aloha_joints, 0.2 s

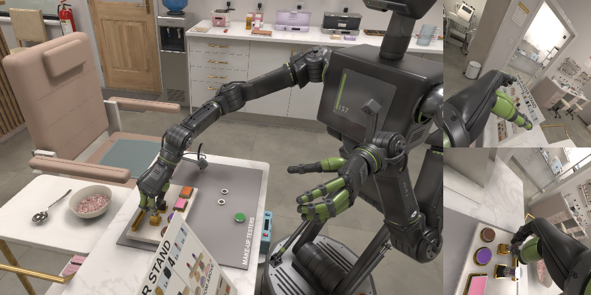R joints 62 31 -64 65 52 -49 5, 672 -211 101, 12 -12 -99, 90 42 6, 8, tips 14 33 124, 23 53 124, 5 60 125, -10 43 56, -22 41 51. L joints 23 14 -17 140 -10 -81 95, 506 151 379, 79 -54 -29, -60 -78 -17, 96, tips 15 12 123, 21 -106 124, 4 -106 125, -13 -107 122, -28 -104 102. Torso joints 451. Base. Camera 860 415 738, -47 -69 -56, -84 55 2
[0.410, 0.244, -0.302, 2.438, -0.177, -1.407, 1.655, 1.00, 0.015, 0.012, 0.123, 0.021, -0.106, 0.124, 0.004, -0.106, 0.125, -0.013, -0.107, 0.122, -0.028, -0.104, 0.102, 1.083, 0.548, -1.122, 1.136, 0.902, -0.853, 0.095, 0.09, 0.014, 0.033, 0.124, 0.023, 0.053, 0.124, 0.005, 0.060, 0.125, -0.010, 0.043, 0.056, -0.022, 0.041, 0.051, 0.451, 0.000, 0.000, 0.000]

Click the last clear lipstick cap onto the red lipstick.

[0.410, 0.244, -0.302, 2.438, -0.177, -1.407, 1.655, 1.00, 0.015, 0.012, 0.123, 0.021, -0.106, 0.124, 0.004, -0.106, 0.125, -0.013, -0.107, 0.122, -0.028, -0.104, 0.102, 1.074, 0.543, -1.124, 1.125, 0.895, -0.838, 0.095, 0.00, 0.014, 0.055, 0.116, 0.022, 0.048, 0.121, 0.005, 0.045, 0.117, -0.010, 0.043, 0.056, -0.021, 0.041, 0.052, 0.451, 0.000, 0.000, 0.000]
